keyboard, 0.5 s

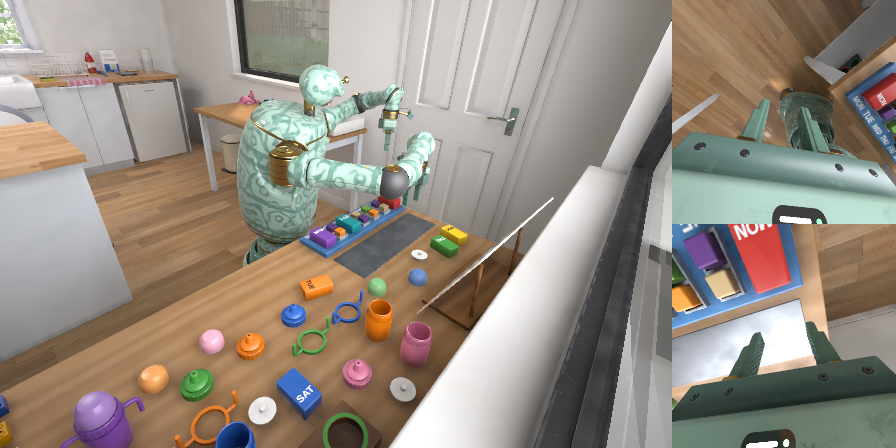R 297 532 1078, 0 100 0, 73 0 69, 57. L 238 429 1389, 1 100 0, -16 0 -99, 39. Base. Camera 1411, 2 51 86, 100 -4 0

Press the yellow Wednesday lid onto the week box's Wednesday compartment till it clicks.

R> d82 f1 s84 e6
